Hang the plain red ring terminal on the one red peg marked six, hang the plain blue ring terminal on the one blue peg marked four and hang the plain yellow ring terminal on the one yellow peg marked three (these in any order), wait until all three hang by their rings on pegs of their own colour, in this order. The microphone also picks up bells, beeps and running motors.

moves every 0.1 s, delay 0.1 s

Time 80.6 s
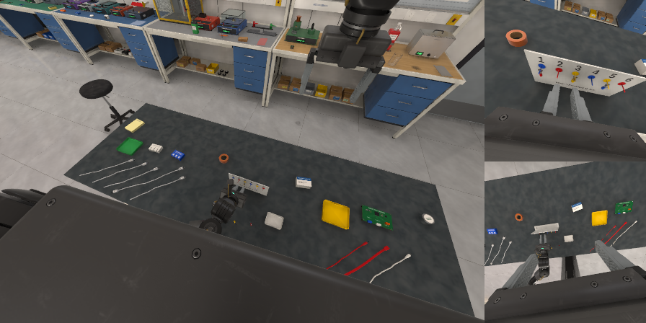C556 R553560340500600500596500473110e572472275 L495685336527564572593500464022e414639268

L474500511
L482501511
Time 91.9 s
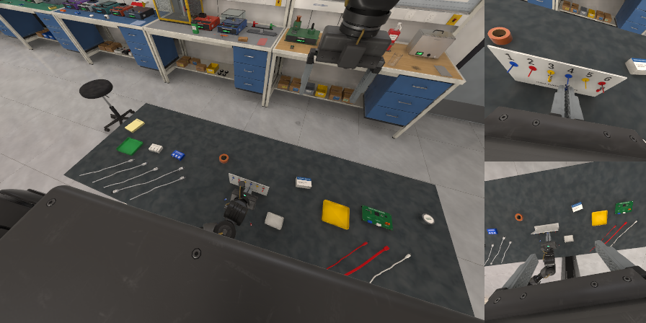C556 R553560340500600500596500473110e572472275 L510686334527564572593500464005e430642267

L502501505
L501501504500500500517
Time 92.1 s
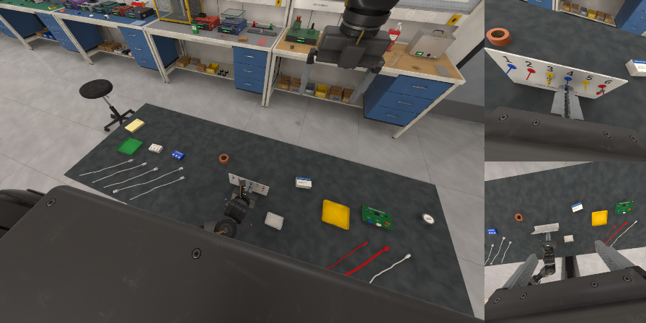C556 R553560340500600500596500473110e572472275 L510687335527564572593500464005e430642268

hold
L500500501
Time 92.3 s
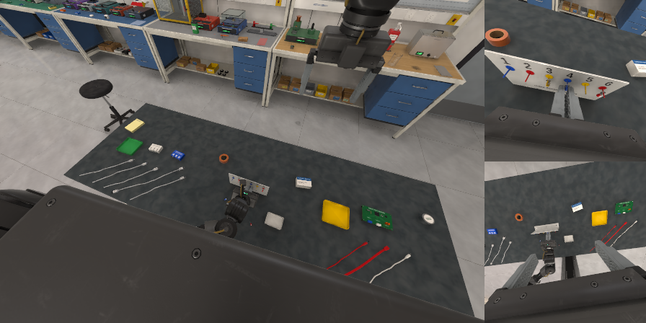C556 R553560340500600500596500473110e572472275 L511687336527564572593500464014e430642268

hold
hold
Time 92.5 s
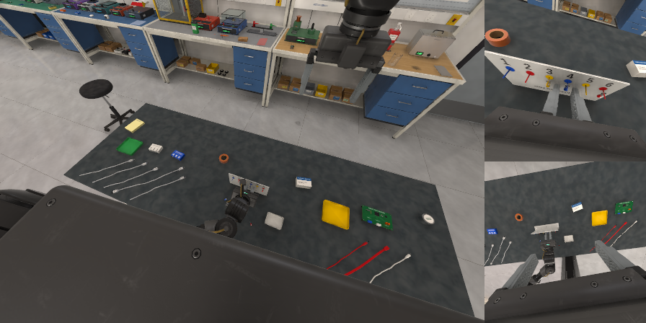C556 R553560340500600500596500473110e572472275 L511687336527564572593500464022e430642268

hold
L498499495
L496498489
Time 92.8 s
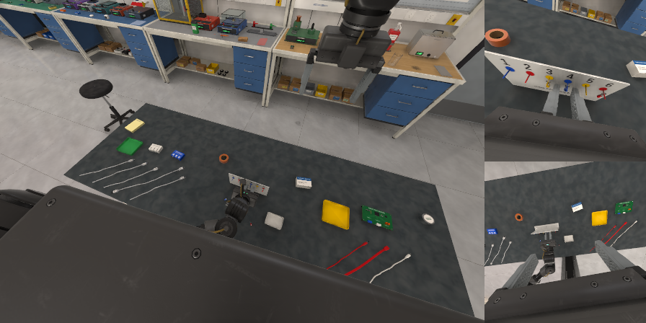C556 R553560340500600500596500473110e572472275 L511687336527564572593500464022e430642268

L494496485
L493493483500500500540
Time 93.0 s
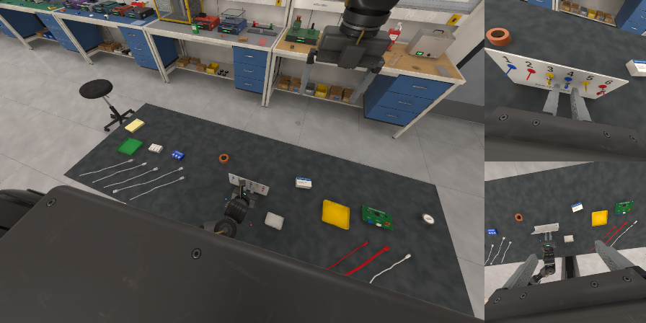C556 R553561340500600500596500473110e572472274 L510686333527564572593500464022e429642266

L492485478500500500540
L490478474500500500540e494501484
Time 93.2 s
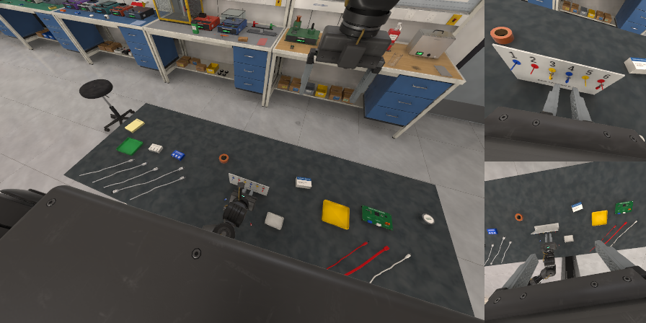C556 R553560340500600500596500473110e572472275 L508684330527564572593500464022e427642263

L491472476500500500540
L493470480500500500540e504502475
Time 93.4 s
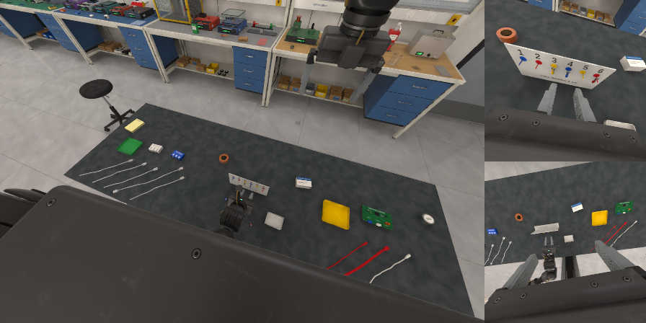C556 R553560340500600500596500473110e572472275 L506679324528564571593500464048e426642259

L495474486500500500540e509501469
L497481491500500500540e510501470
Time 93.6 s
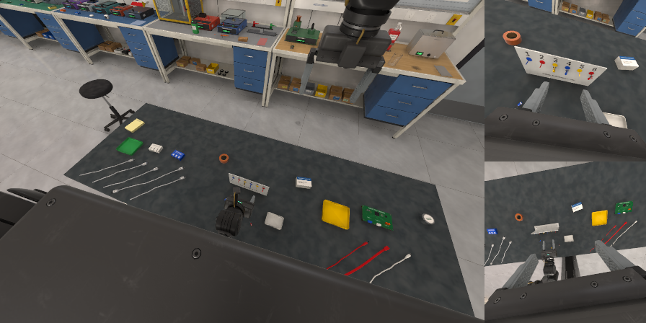C556 R553560340500600500596500473110e572472274 L505673320528564571593500464077e428643253

L498491497e507500482
L499497500e504500493
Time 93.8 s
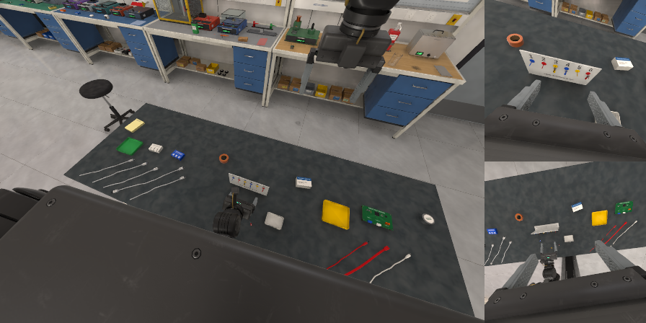C556 R553560340500600500596500473110e572472275 L504669319528565571593499464105e429643249

Le502500499
hold
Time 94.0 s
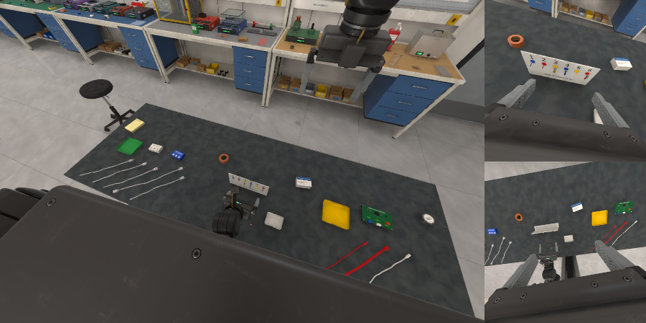C556 R553560340500600500596500473110e572472275 L504669319528565571593500464109e429643249

hold
hold
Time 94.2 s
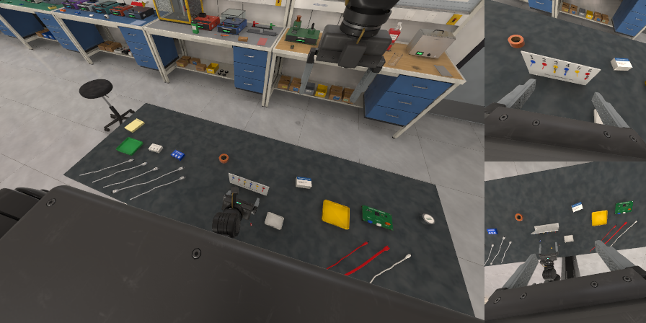C556 R553560340500600500596500473110e572472274 L504669319528565571593500464109e430643248

hold
hold
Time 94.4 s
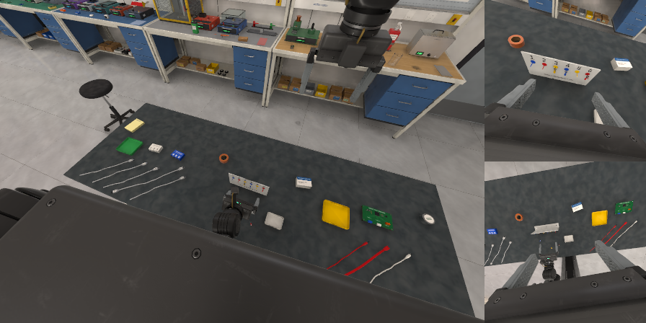C556 R553560340500600500596500473110e572472274 L504669319528564571593500464109e430643248

L500500500
hold
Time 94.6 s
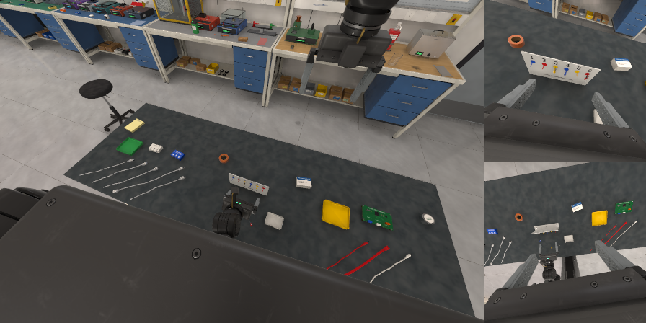C556 R553560340500600500596500473110e572472274 L504669319528564571593500464109e430643248

hold
hold
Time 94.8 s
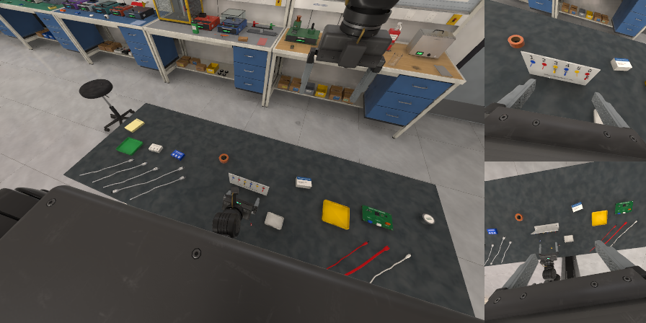C556 R553560340500600500596500473110e572472274 L504669319528564571593500464109e430643248

hold
hold
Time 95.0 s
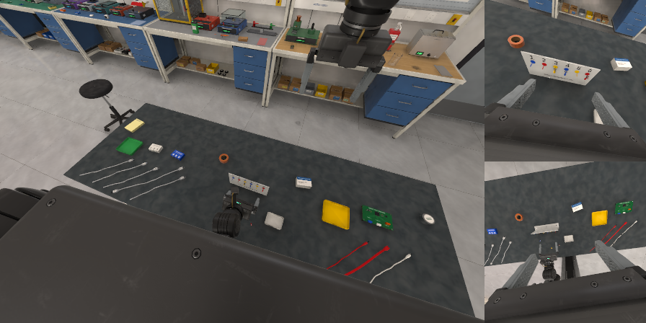C556 R553560340500600500596500473110e572472274 L504669319528564571593500464109e430643248

hold
hold
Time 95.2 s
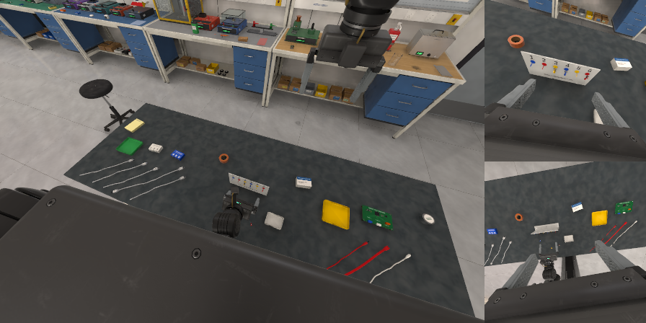C556 R553560340500600500596500473110e572472274 L504669319528564571593500464109e429643248

hold
hold
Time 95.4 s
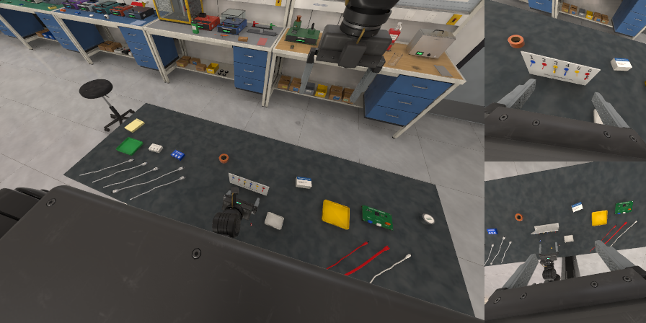C556 R553560340500600500596500473110e572472274 L504669319528564571593500464109e429643248

hold
hold
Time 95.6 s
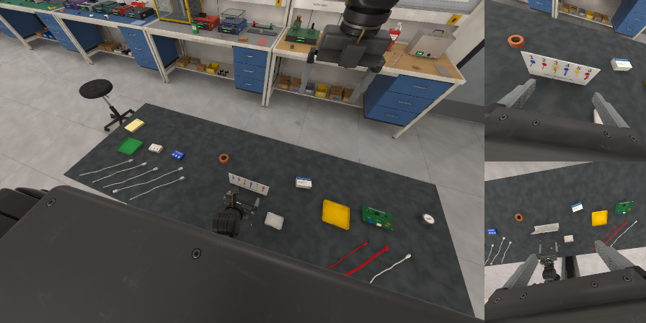C556 R553560340500600500596500473110e572472274 L504669319528564571593500464109e429643248

hold
hold
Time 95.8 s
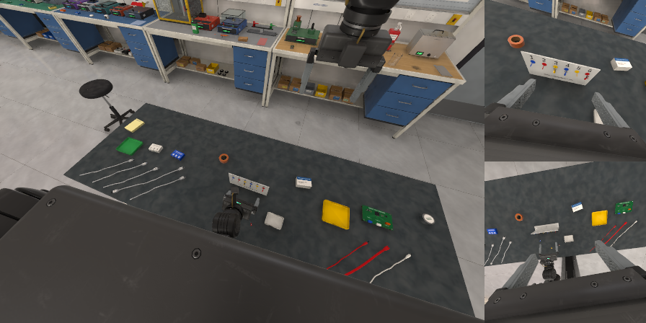C556 R553560340500600500596500473110e572472274 L504669319528564571593500464109e429643248

hold
hold
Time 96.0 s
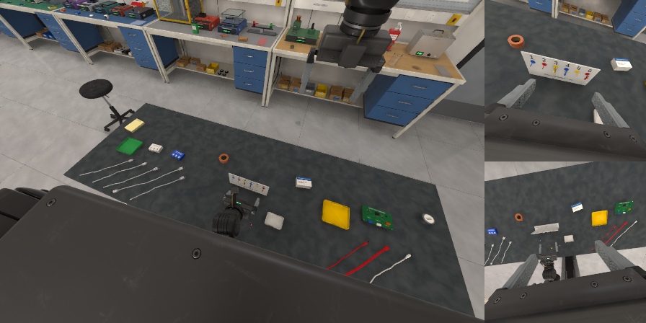C556 R553560340500600500596500473110e572472274 L504669319528564571593500464109e429643248

hold
hold
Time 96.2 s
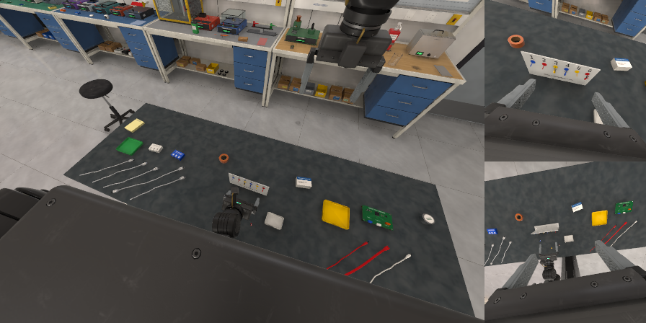C556 R553560340500600500596500473110e572472274 L504669319528564571593500464109e429643248

hold
hold
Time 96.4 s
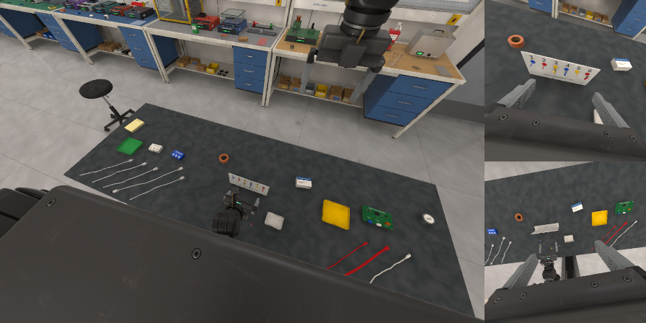C556 R553560340500600500596500473110e572472274 L504669319528564571593500464109e429643248

done
